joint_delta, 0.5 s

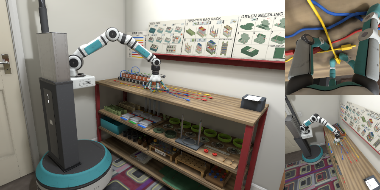R joints 36 48 78 2 53 119, 587 -366 784, 3 0 -100, -92 -40 -3, 39, tips 0 -28 132, 108 -35 133, 16 22 133, -16 23 132, -110 -35 132. Torso joints 562. Base. Camera -622 -1312 1173, 71 65 -27, 68 -74 2

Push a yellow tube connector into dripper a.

R501500501500500499487t500508501i503498496m498497499r505493500l497499497 B500500500
